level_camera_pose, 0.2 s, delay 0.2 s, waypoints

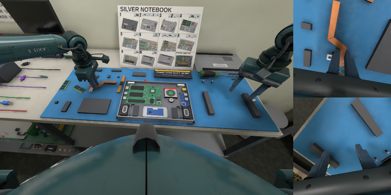R 364 340 298, 0 100 0, -83 0 56, 60. L -247 409 404, -1 100 1, -5 1 -100, 11. Base. Head 0 52. Camera 440, 0 78 62, 100 0 0
R591585324500600500417500556060 L438602351499600501495501400011 B500500500 E500500

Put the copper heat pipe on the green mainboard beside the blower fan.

R591585325 L438602351498600500495500400000 E497498
